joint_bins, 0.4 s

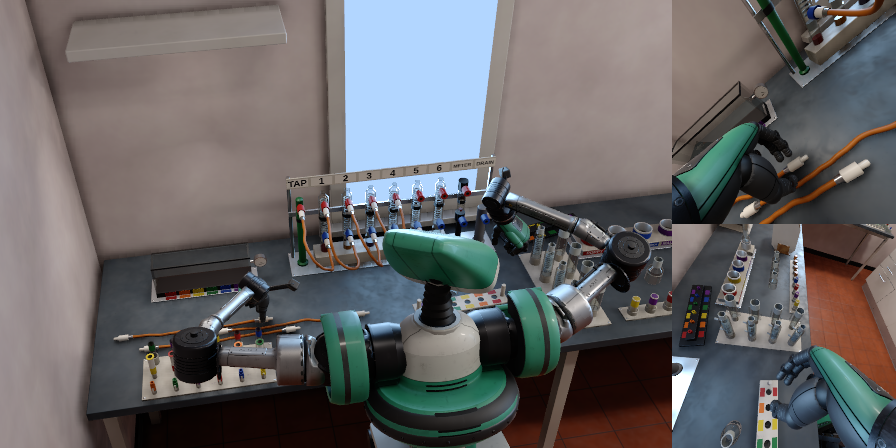R joints 131 67 -101 120 -91 113 -14, 462 -301 236, 35 19 -92, -35 -88 -32, 29, tips 15 25 124, 24 69 125, 6 69 125, -10 40 66, -21 40 60. L joints 122 83 -125 115 -121 46 -135, 519 354 43, -1 1 -100, -100 1 1, 26, tips 15 -26 124, 24 -67 125, 6 -68 125, -10 -40 66, -21 -39 59. Torso joints 174. Base. Camera -981 375 1520, 78 -12 -62, -17 -99 -2

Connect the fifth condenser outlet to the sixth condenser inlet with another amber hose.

128 128 128 128 128 128 128 77 128 128 128 128 128 128 128 128 128 128 128 128 128 128 128 120 120 126 119 123 119 135 49 128 123 127 128 131 127 128 131 127 128 128 128 128 129 128 128 128 128 128
